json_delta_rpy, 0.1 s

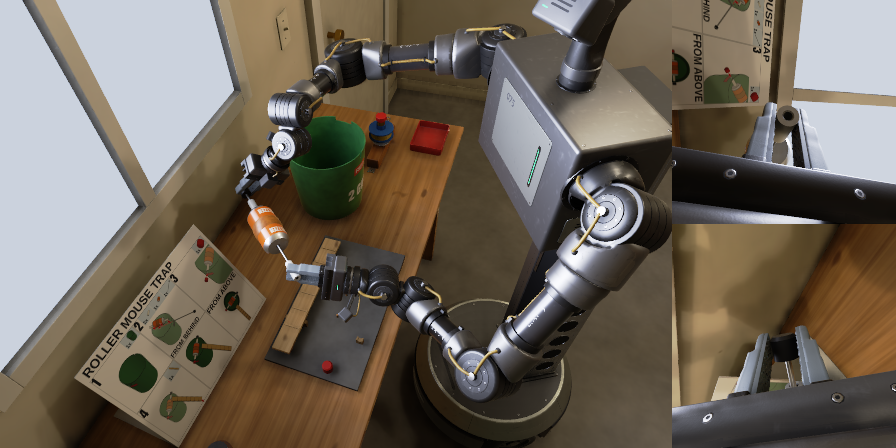R 725 -234 255, 69 -12 -72, -72 -26 -64, 25. L 633 51 252, 95 -27 15, -17 -5 98, 17. Base. Camera 571 702 1158, -5 -65 -76, -98 16 -7

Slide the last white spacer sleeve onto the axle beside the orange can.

{"right": {"grip": 0.00}, "left": {"position": {"x": 1.7, "y": -3.1, "z": -0.2}, "grip": 0.10}}
